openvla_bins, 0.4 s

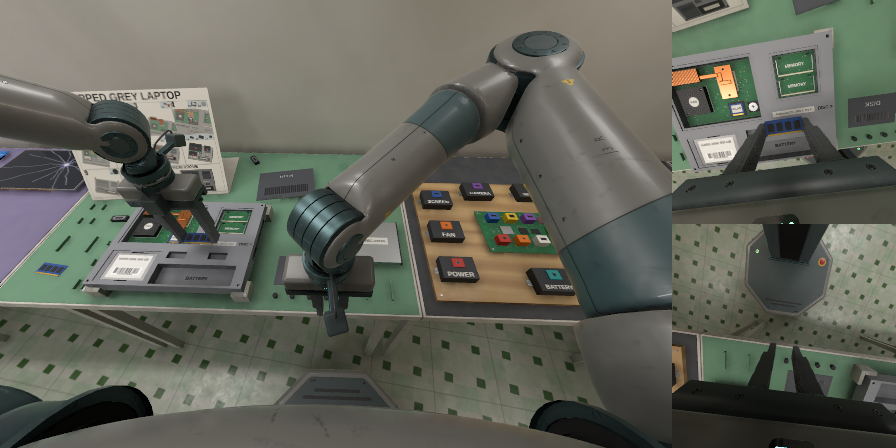R -10 165 476, 0 62 79, -100 -3 2, 30. L -317 27 560, 0 63 78, 100 3 -3, 66. Base. Camera 560, 0 -62 -78

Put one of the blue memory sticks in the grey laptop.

128 128 128 128 128 128 59 128 128 128 128 128 128 109 124 104 128
